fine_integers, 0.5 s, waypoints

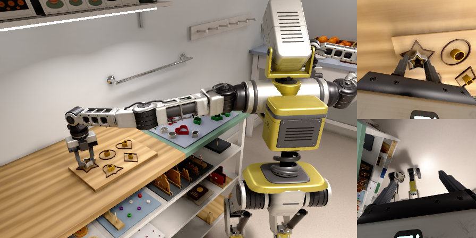R 336 -224 201, 0 0 -100, 0 -100 0, 110. L 48 780 42, 0 0 -100, 46 -89 0, 41. Base. Camera -902 410 722, 88 -2 -47, -3 -100 -3
33617,-22371,20105,-31410,19,14,11000,4780,78047,4220,30538,7373,-60,4146,0,0,0

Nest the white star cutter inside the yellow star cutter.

33623,-22375,20105,-31410,21,12,11000,4748,78033,3472,30543,7378,-50,3554,-6,2,0
